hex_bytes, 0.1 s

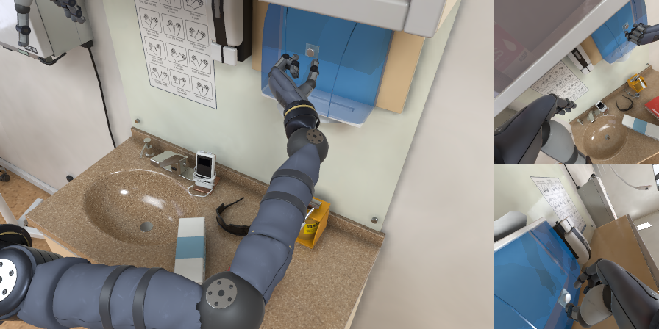R 117 402 760, 50 -34 80, -85 0 53, 17, tips 15 25 124, 15 69 125, 6 44 74, -10 40 66, -21 39 60. L -349 298 696, 0 100 0, -53 0 -85, 96, tips 15 12 123, 21 -106 124, 4 -106 125, -13 -107 122, -28 -104 102. Camera 1042, 0 67 74, 100 0 0

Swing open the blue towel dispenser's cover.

800800800800800800D2E800800800800800800800800800800800800800800800800800800800800800000800800800800800800800800800800800800800800800
